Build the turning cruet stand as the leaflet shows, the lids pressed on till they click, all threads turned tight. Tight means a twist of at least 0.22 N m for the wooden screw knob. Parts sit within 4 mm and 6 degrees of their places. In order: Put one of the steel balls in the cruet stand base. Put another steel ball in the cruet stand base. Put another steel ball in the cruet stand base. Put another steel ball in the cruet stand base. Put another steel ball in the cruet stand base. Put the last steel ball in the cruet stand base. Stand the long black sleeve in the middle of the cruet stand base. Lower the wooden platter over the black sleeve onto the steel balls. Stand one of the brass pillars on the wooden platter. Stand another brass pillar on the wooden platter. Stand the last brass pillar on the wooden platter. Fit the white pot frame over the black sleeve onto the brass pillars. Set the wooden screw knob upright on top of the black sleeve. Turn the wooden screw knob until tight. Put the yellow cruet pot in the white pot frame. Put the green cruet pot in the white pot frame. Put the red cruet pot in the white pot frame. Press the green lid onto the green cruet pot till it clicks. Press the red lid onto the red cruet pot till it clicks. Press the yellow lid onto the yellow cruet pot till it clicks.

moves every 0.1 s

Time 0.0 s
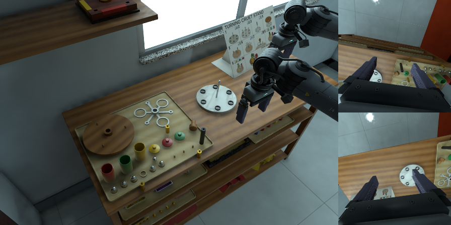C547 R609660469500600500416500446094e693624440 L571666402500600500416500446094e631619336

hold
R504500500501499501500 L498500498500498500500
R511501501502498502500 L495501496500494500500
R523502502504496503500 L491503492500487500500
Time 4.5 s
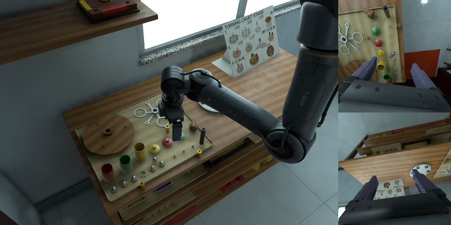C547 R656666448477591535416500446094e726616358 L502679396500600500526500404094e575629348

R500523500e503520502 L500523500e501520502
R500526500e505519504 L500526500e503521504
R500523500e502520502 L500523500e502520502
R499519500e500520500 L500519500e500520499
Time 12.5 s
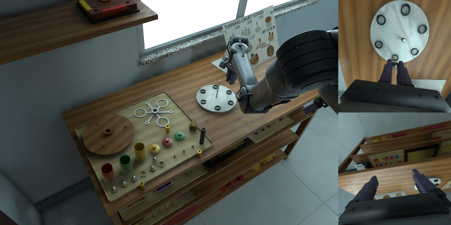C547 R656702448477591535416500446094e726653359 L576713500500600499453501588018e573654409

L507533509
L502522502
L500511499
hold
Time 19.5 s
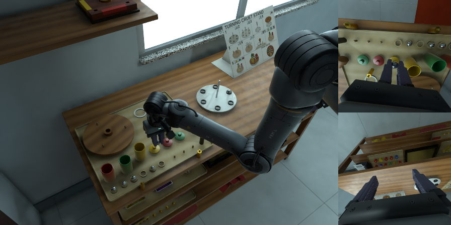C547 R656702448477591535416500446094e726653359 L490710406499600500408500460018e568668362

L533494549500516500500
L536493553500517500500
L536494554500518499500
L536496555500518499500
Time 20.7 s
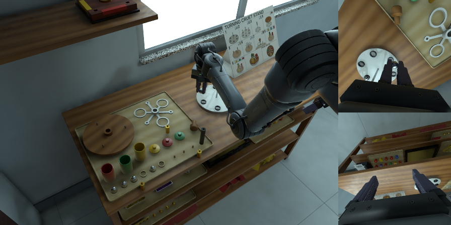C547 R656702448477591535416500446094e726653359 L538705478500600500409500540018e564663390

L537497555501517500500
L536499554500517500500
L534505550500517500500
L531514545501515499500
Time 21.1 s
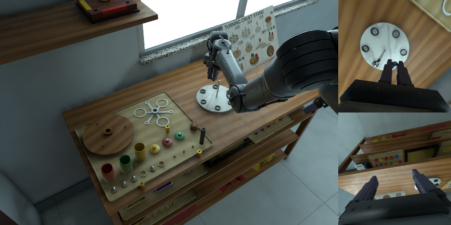C547 R656702448477591535416500446094e726653359 L554706502500600499422500563018e565653410

L525527536501512499500
L518536526501508500500
L510532515501504500500
L504521506501502500500
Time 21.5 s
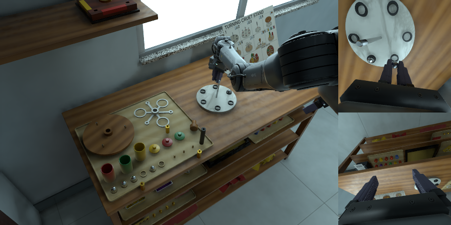C547 R656702448477591535416500446094e726653359 L561719512500600500430500571018e566642424

L501510501
L500504500
hold
hold
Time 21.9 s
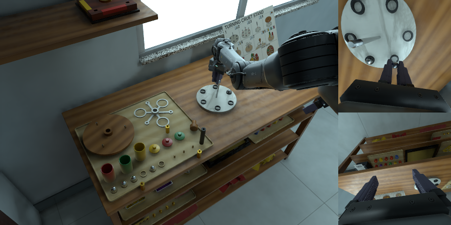C547 R656702448477591535416500446094e726653359 L561721512500600500430500571018e566641425

L500503500
L500508499
L500512500
L500514500
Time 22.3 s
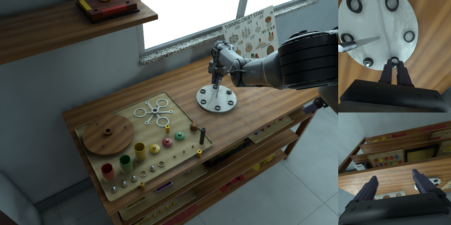C547 R656702448477591535416500446094e726653359 L561725512500600500430500571018e566639427

L500511501
L501508501500501499513
L501504500
L500501500500500500500
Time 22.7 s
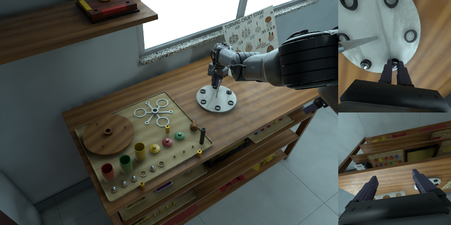C547 R656702448477591535416500446094e726653359 L561728512501600500430500572018e566635430

hold
hold
hold
L500499500
L500492500
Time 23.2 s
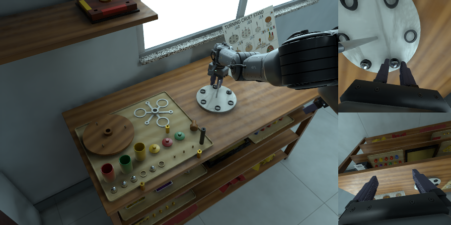C547 R656702448477591535416500446094e726653359 L561728512500600500430500572031e566635430

L500483500
L498471496499499500500
L495460492499498500500
L491453487500496500500
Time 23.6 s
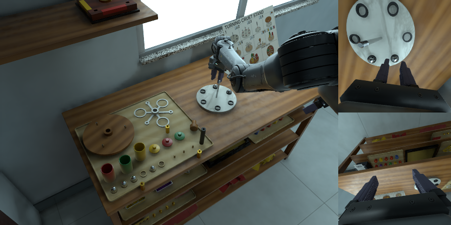C547 R656702448477591535416500446094e726653358 L560715511500600500429500571031e566644422

L487450481500494500500
L483462474500493500500
L479479468499491500500
L474495458499488500500
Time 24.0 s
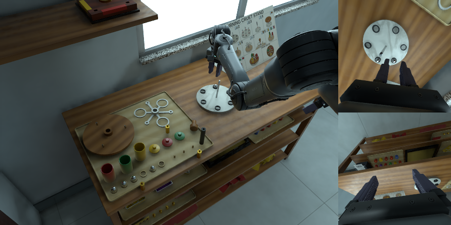C547 R656702448477591535416500446094e726653358 L553699500500600500422500562031e566653411

L468506450499486500500
L465512445499484500500e494522454
L465513444500484500500
L465512445500485500500
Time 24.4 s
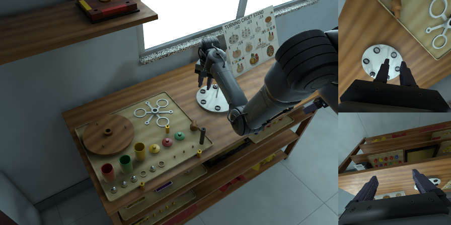C547 R656702448477591535416500446094e726653358 L538702476500600501410500543031e565663391

L466512446499485500503
L466512446499484500500
L465512446499484500500
L465512446500485500500
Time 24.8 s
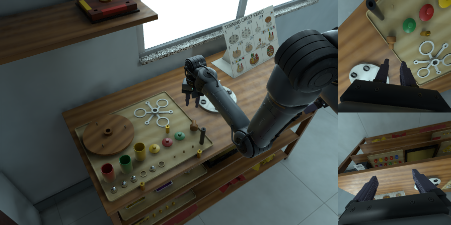C547 R656702448477591535416500446094e726653358 L523708451501600500402501520034e567667374

L465512446500485501500
L466512446499484501500
L466512446499484500500
L466512446500485500500
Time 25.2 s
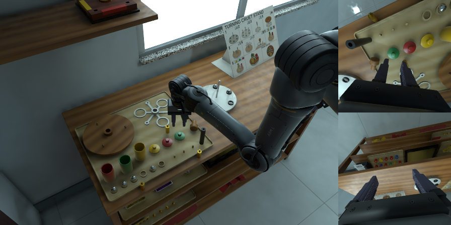C547 R656702448477591535416500446094e726653358 L508713427501600500400501495034e572668364

L466512447500485500500
L465512446499484500500
L465513447499484501500
L468512450500486501500
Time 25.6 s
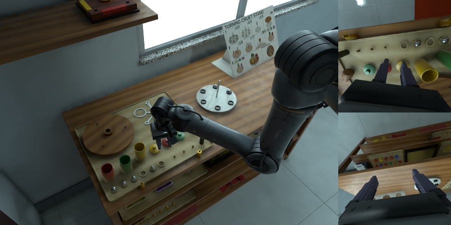C547 R656702448477591535416500446094e726653358 L492719402500600500404500471034e573668362

L472512456500487500500
L479509468499490500500
L486505480499494501500
L493503491
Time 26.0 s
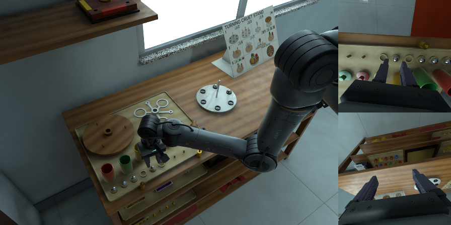C547 R656702448477591535416500446094e726653358 L483722387500600500410500457034e570668363

hold
L500500501500500500500
hold
hold
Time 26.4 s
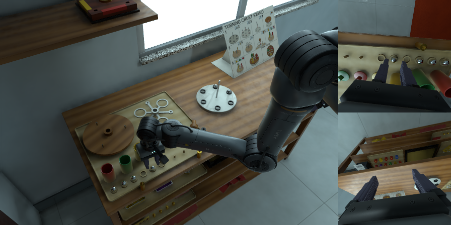C547 R656702448477591535416500446094e726653358 L482723386500600500410500457034e570668363

L500503501
L500508501
L500514502
L500518502
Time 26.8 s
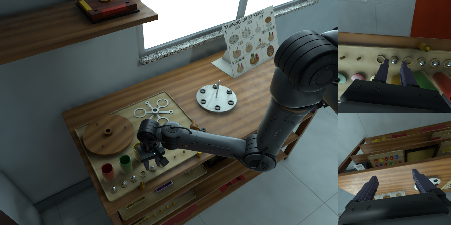C547 R656702448477591535416500446094e726653358 L482727387500600500410500457034e570668364

L501516501
L500511500500500500466
L500506500
hold
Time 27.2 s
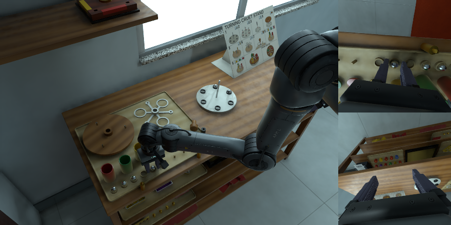C547 R656702448477591535416500446094e726653359 L482732387500600500410500457034e570668365

hold
hold
hold
hold
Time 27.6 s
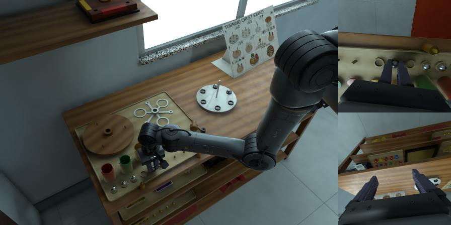C547 R656702448477591535416500446094e726653358 L483732387500600500410500457018e570668364

L500494500
L500487500
L506482506
L515480514
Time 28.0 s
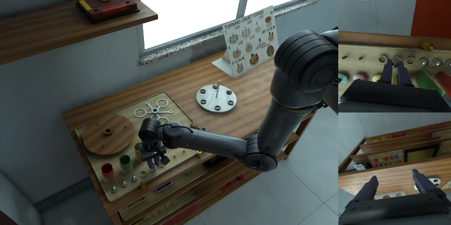C547 R656702448477591535416500446094e726653358 L484725389500600500410500457018e571668364

L527485526
L537492536
L543495542
L544495544501499500500
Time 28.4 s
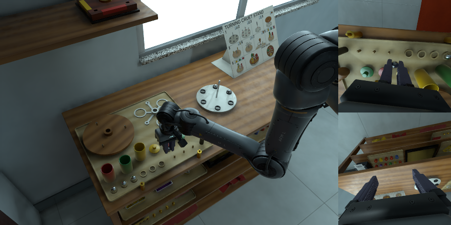C547 R656702448477591535416500446094e726653359 L501721406500600500410500456018e577667358

L544495545
L545495545
L544495545500499499500
L544495545
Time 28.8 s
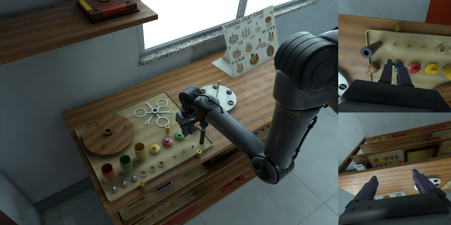C547 R656702448477591535416500446094e726653359 L521719426500600500411500455018e576667354

L544497545
L545499545
L545500546
L544501546
